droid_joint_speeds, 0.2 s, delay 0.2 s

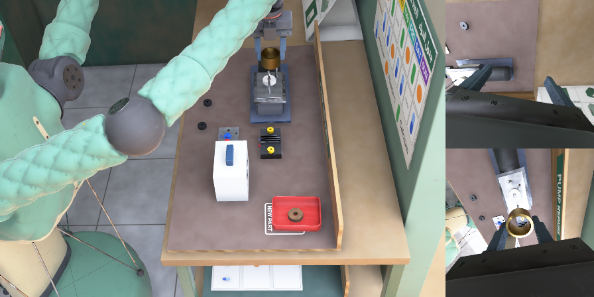R joints 117 -12 -93 64 -63 94 -28, 691 387 239, 0 -1 -100, 97 26 0, 51. L joints 16 113 -1 111 117 -96 19, 533 620 237, 0 0 -100, 0 100 0, 110. Torso joints 475. Camera 1005 -724 1125, -28 62 -73, 95 31 -9

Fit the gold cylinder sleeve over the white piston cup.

[-0.04, -0.04, -0.01, 0.02, -0.03, -0.06, 0.04, 0.62, 0.00, 0.00, 0.00, 0.00, 0.00, 0.00, 0.00, 0.00, 0.000]
